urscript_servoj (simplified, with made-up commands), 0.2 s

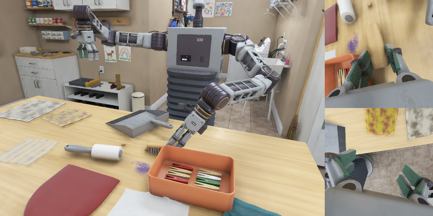R joints 101 83 -80 103 -84 110 -133, 478 -496 284, -1 0 -100, -43 -91 0, 112. L joints 63 29 -61 66 -95 66 -60, 749 101 49, 22 -53 -82, -98 -12 -18, 45. Torso joints 385. Camera 1381 292 464, -86 -33 -38, -37 93 1
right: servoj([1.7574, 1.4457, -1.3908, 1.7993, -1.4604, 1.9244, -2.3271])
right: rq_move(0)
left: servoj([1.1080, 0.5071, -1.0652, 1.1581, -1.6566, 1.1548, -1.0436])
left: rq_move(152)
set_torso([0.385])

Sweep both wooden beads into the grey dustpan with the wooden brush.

left: servoj([1.1200, 0.4610, -1.0789, 1.1354, -1.6747, 1.1402, -1.0164])
left: rq_move(173)
